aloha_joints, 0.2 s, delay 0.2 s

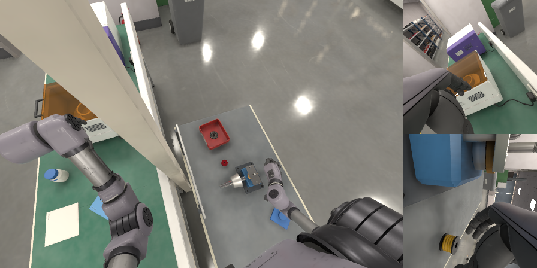R joints -39 17 76 -91 -38 75, 172 -487 49, 0 -81 -59, 100 1 0, 54, tips 15 12 124, 24 81 125, 5 81 125, -11 40 66, -27 37 59. L joints 37 -10 99 -10 -99 -2, 607 214 428, 0 0 -100, -100 0 0, 96, tips 15 12 123, 26 -105 124, 5 -106 125, -16 -106 122, -40 -102 103. Torso joints 675. Base. Head -30 66. Camera 211 -30 945, 35 -20 -91, -50 -87 0
[0.642, -0.173, 1.729, -0.175, -1.722, -0.027, 1.00, 0.015, 0.012, 0.123, 0.026, -0.105, 0.124, 0.005, -0.106, 0.125, -0.016, -0.106, 0.122, -0.040, -0.102, 0.103, -0.683, 0.305, 1.321, -1.597, -0.665, 1.301, 0.56, 0.015, 0.012, 0.124, 0.024, 0.081, 0.125, 0.005, 0.081, 0.125, -0.011, 0.040, 0.066, -0.027, 0.037, 0.059, 0.675, 0.000, 0.000, 0.000, -0.524, 1.152]

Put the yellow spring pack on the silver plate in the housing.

[0.641, -0.174, 1.729, -0.175, -1.722, -0.027, 1.00, 0.015, 0.012, 0.123, 0.026, -0.105, 0.124, 0.005, -0.106, 0.125, -0.016, -0.106, 0.122, -0.040, -0.102, 0.103, -0.612, 0.291, 1.168, -1.727, -0.657, 1.439, 0.41, 0.015, 0.020, 0.124, 0.023, 0.074, 0.125, 0.005, 0.074, 0.126, -0.012, 0.040, 0.065, -0.027, 0.038, 0.059, 0.675, 0.000, 0.000, 0.000, -0.523, 1.151]
